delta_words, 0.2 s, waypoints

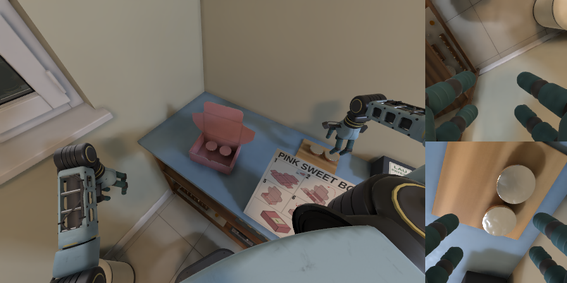R 531 545 434, 13 99 5, 22 -7 97, 67, tips 18 -42 131, 19 42 131, -19 41 131, -19 -42 131. L -360 571 237, -2 100 0, -91 -1 -41, 37, tips 19 27 131, 19 -27 131, -19 -26 131, -19 27 131. Base. Head -26 50. Camera 674, 0 77 64, 100 0 0

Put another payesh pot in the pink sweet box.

R right 40 down 45 away 5 tipaway 1 cw 2 open 1t500499500i500499500m500499500r500500500 L right 0 tipaway 0 open 1t500500500i500500500r500500500 B500500501
